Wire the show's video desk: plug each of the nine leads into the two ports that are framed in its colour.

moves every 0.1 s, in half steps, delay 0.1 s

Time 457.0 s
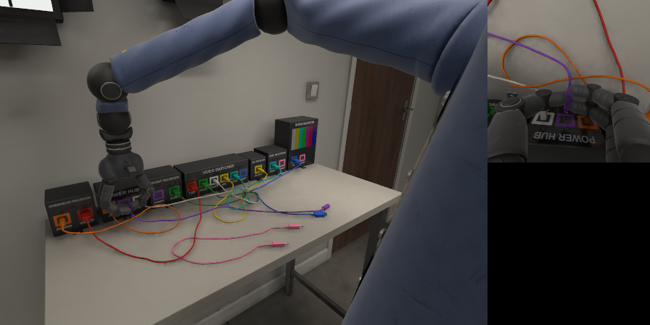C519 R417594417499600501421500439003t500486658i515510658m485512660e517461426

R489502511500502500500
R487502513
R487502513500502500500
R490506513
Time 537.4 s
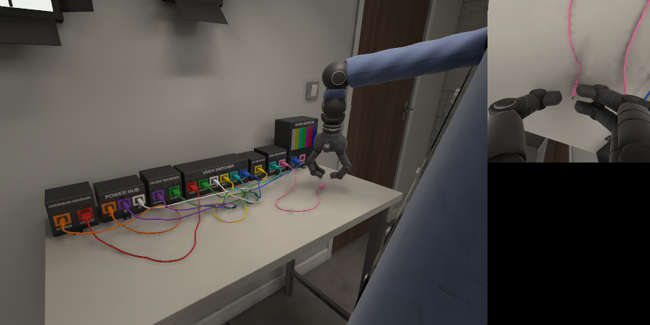C519 R577592477505599510414500550021t500478658i515521660m485521660e671479436

R492520507500512500500
R489530511500516500500
R487534513500518500500
R491538508500514500500e479508514
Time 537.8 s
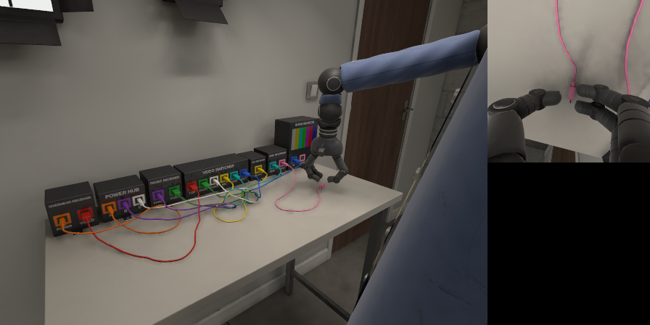C519 R575598479506599508419500558022t500477658i515521660m485521660e667479438

R495536503500508500500e484508510
R498528499e496510505
R500518497
hold
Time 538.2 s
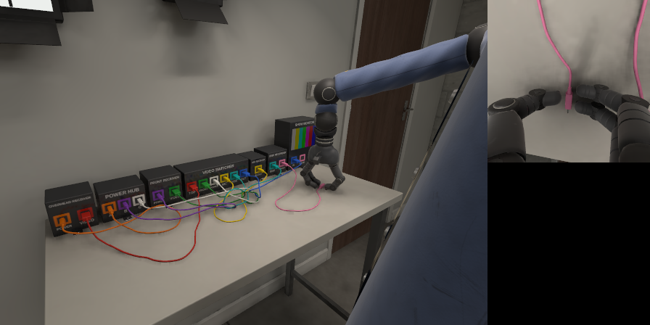C519 R574605480507599508422500562022t500477658i515521659m485521660e664481440

Ri500501502
R500504497500500500500t500505501i500497502m500496501
hold
R501504496i500497502m500495500
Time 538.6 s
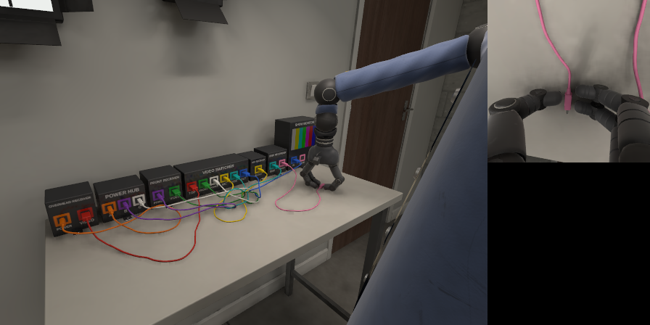C519 R574605480506599508422500563017t500480658i515519658m485519660e664481440

Rt500503501i500497502m500494500
Ri500497502m500495500
Rt500503501i500497502m500495500
Rt500498500i500497501m500500499
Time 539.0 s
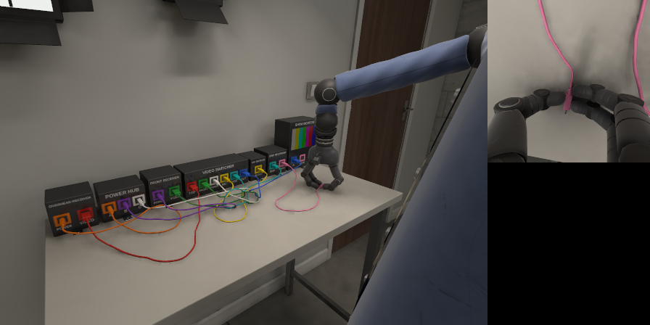C519 R574605480506600508422500563008t500483658i515514658m485514661e664481440

Ri500497501
Rt500503498i500499500m500495497
Rt500513493i500493497m500488494
Rt500520488i500488494m500483491
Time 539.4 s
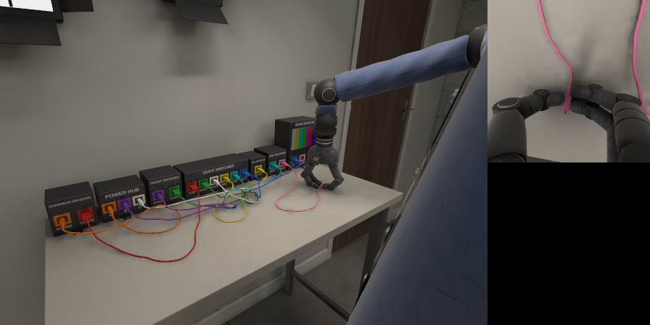C519 R574605480506600508422500563006t500484657i515512658m485512659e664481440

Rt500521487i500485493m500482490
Ri500485493m500481490
hold
Rt500520486i500485492m500480489
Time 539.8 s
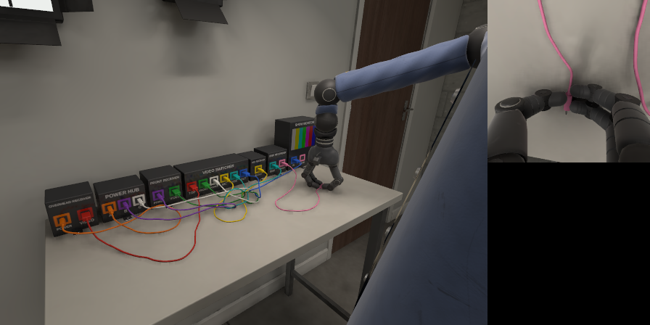C519 R574605480506599508422500563003t500486657i515511657m485512660e664481440

Rt500521486
hold
R501496496
R501484496
R500468497
R500450497
R500448497
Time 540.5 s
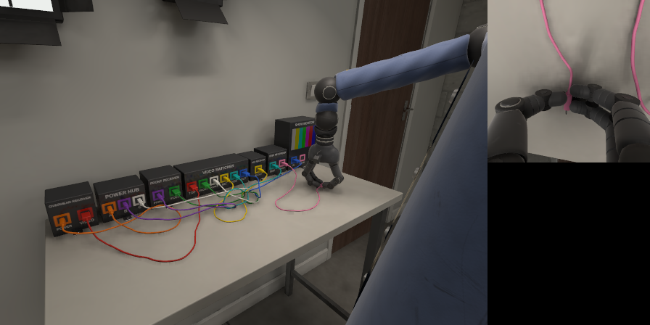C519 R574603480506599508422500562003t500486658i515511658m485512660e664480440

R500454497e508486493
R500470497e502488497
hold
R500496497
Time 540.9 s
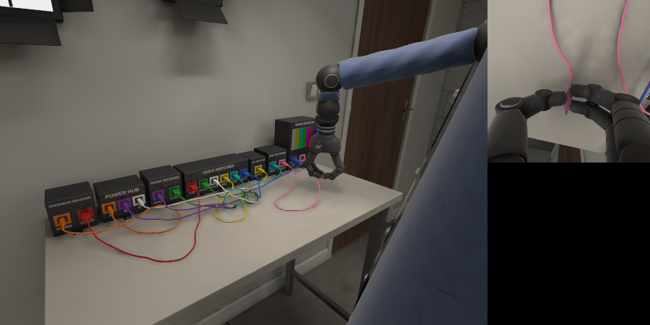C519 R574594480506599508422500562003t500486658i515511658m485512660e666477438

hold
hold
hold
hold
R502482514500492500500
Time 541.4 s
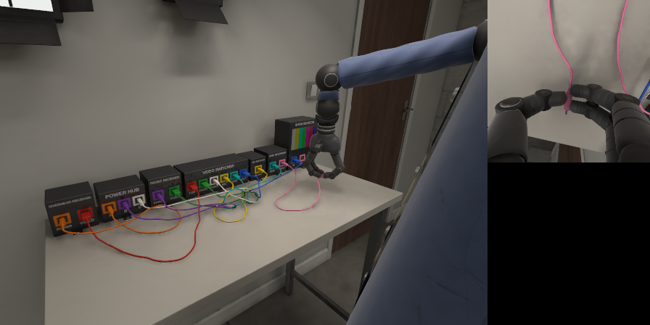C519 R574594480507599508422500562003t500486658i515511658m485512660e666477438

R505468532500482500500
R508460552502466501500
R511460564503450502500
R511472567502440504500e512496491
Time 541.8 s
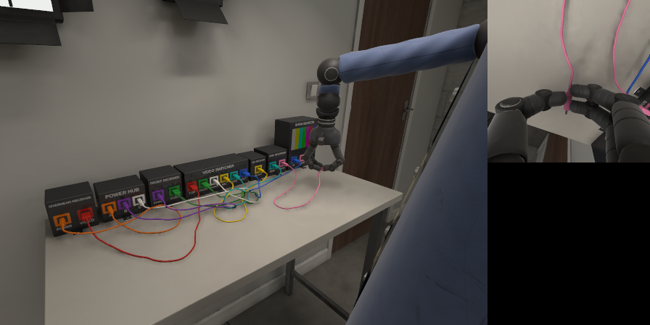C519 R575588489504600509412499547003t500486658i515511658m485512660e667476438

R512486563502436504500
R512494560502434504500
R510498559501436506500
R510500556501436506500e493504505
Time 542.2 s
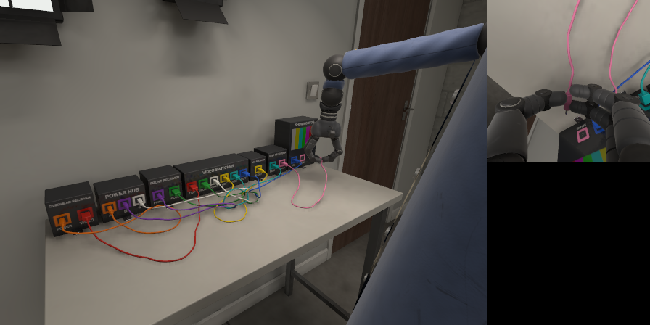C519 R578586502496600509400496502003t500486658i515511658m485512660e669476436

R510500559501434506500e487498507
R507500559499436504500e479508514
R504506559499440504500e467516522
R497520559500452503500e454516530
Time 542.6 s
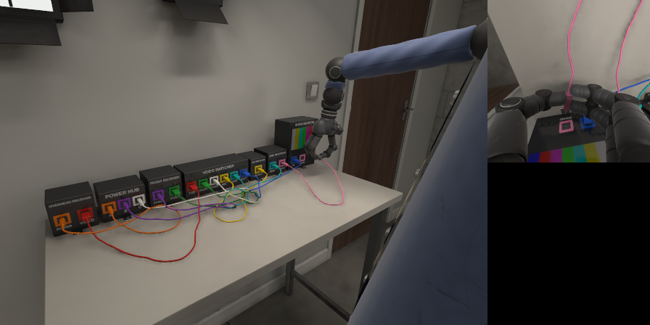C519 R579587515489599503410492457003t500486658i515511658m485512660e666476438

R488532557502464501500e440512534
R482534542502480501500
R486524525502492501500
R494510508e487520510
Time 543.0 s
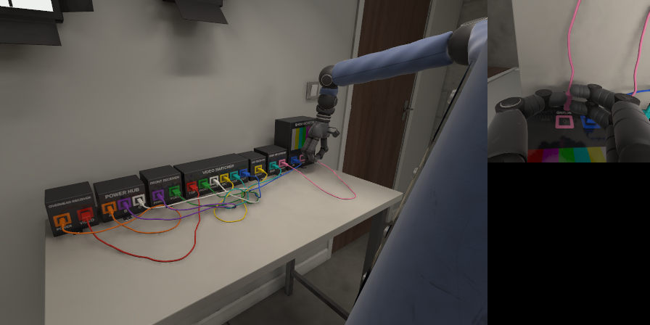C519 R577594526487599500422490439003t500486658i515511658m485512660e656478443

hold
R500498497
hold
hold
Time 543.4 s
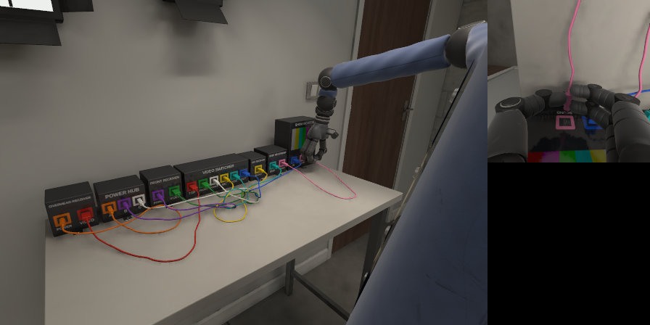C519 R576595527487599500422490438003t500486658i515511658m485512660e655480444

R493496505501502498500
R489496511
R485496513500502500500
R486498512500502500500
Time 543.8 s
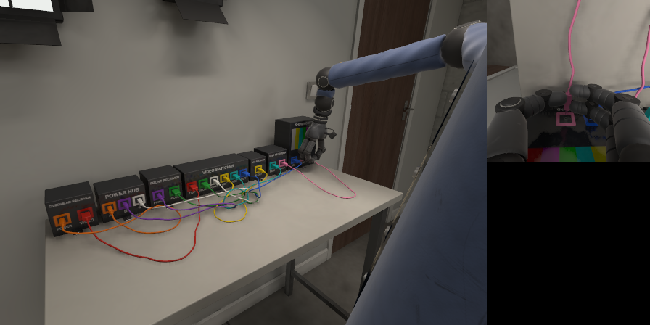C519 R575595529487599501421490439003t500486658i515511658m485512660e653480445

R490498513
R493500509
R493498505
R495496503
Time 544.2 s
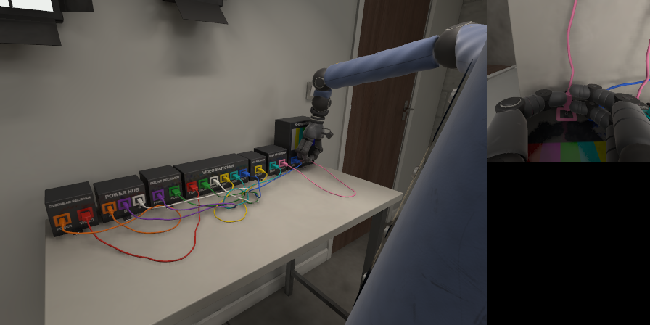C519 R573596532487599500421490439003t500486658i515511658m485512660e649480447

hold
Rt500521485i500484491m500479488
hold
hold
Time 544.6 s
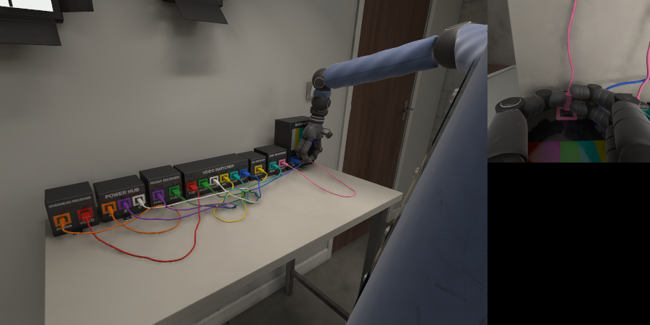C519 R573596532487599501421490439003t500486658i515510658m485512660e648481447

R493496505502502501500
R489496511503502502500t500522484i500483491m500478487
R489494514503500502500
R488492516503500502500
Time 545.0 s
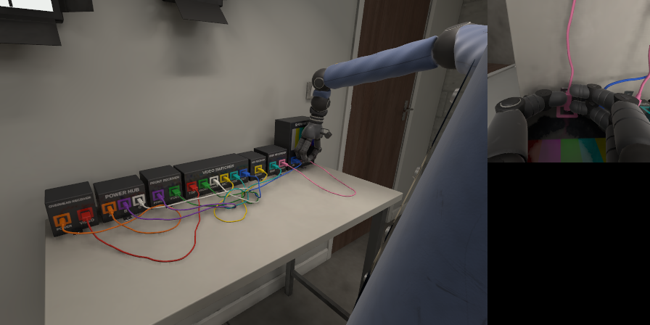C519 R572596533486599502421490440002t500486658i515510658m485512660e648481447

R486492515
R489494511
R487498513
R489502511
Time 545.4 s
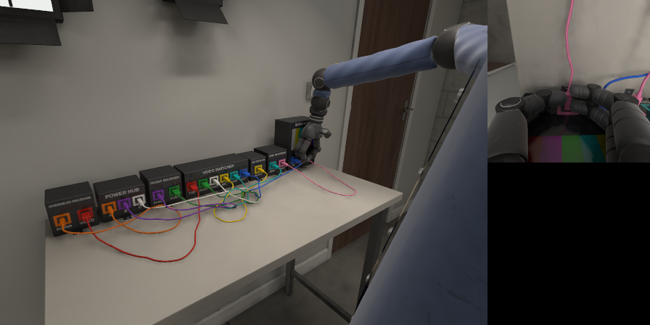C519 R571595534486599502421490440002t500486658i515510658m485512661e647481448

R492500507
R495498503
R496498502
hold
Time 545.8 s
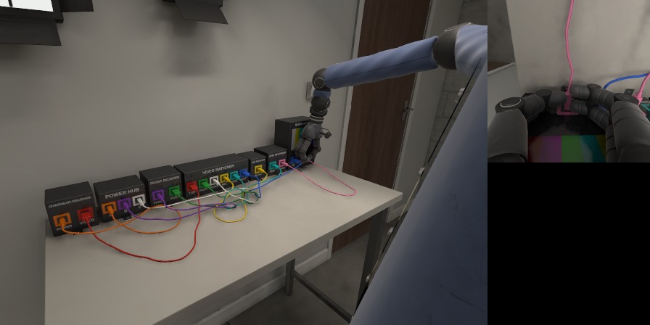C519 R571595534486599503421490440002t500486658i515510658m485512660e648481448

hold
Rt500521486i500485492m500480488
Rt500511493i500494497m500490494
Rt500499499i500505501m500502498
Rt500494501i500509502m500506500
Rt500494501i500509503m500507500
Rt500494501m500507501
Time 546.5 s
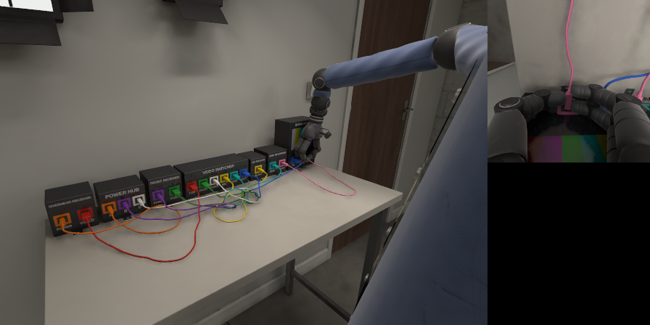C519 R571596535486599503421490440008t500484658i515514659m485514659e648481448

Rt500498500i500502500
Rm500507502
R494482495t500499500i500502500m500510503
R499462489i500502500m500510503e500484497
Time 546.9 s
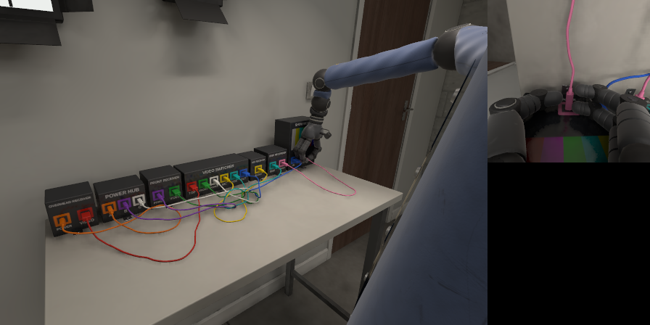C519 R571596535485599503421490440016t500479659i515519660m485516658e648482447

R510446465m500508502
R520438429t500499500
R512446397501500498500t500492500i500508500m500505499
R484456381501500498500t500487501i500512500m500507499e557494469
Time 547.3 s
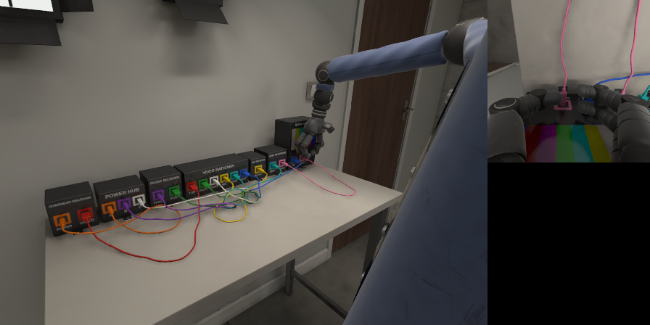C519 R573587528485599503421490440023t500478658i515521660m485526661e656478443

R458466375501500498500e533494480
R442470373501500498500t500494500e521492486
R439470373501500498500
R441468375501500498500
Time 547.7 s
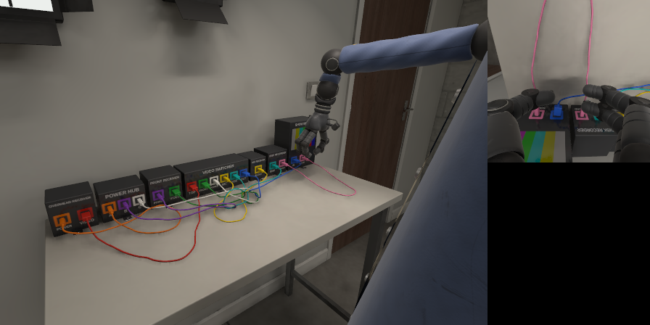C519 R566579503486599506421493440044t500466659i515532660m485533660e667476438

R442468373501500498500
R442470373501500498500e488484503
R440470372501500498500e479476507
R439470373501500498500e471474511
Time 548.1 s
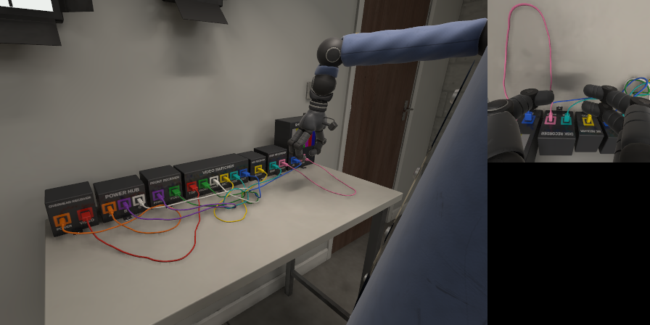C519 R555573478488599509420496440045t500465659i515533660m485533660e667474437

R440470372e462472513
R440470372501500498500e452466516
R442470373e442458516
R441470375501500498500e431452517
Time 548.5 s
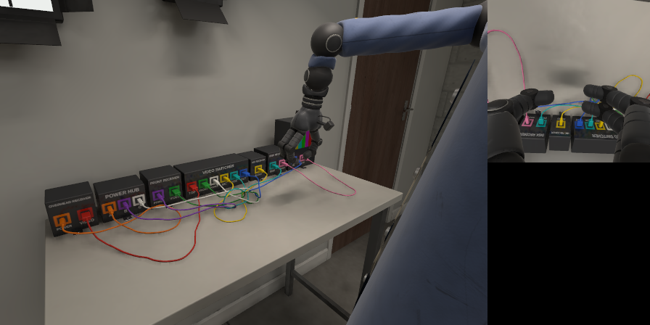C519 R543567452489599512420498440045t500465659i515533660m485533660e658466439

R446472384e427436509
R454476400500500500500e430428498
R463480420500500500500e444444497
R474486442e460470499
